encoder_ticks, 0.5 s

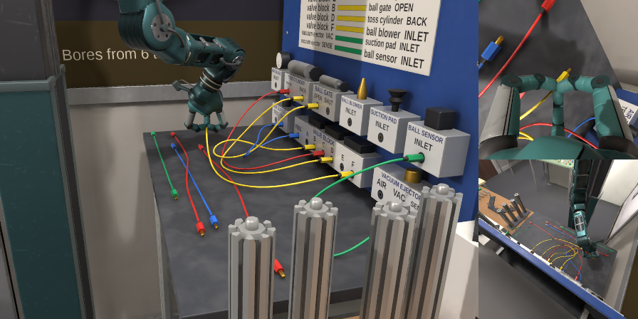R joints -36 0 82 31 -98 9, 274 275 47, 12 51 -85, 94 22 26, 2, tips 0 -11 136, 5 3 133, -9 5 136. Torso joints 841. Base. Camera 55 -895 375, 25 91 -34, 97 -26 1
1635,2049,2977,2398,929,2153,2,0,-11,136,5,3,133,-9,5,136,841,0,0,2048

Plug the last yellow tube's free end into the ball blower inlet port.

1626,1995,3201,2422,864,2337,0,0,1,128,-4,-2,126,5,-3,125,841,0,0,2048
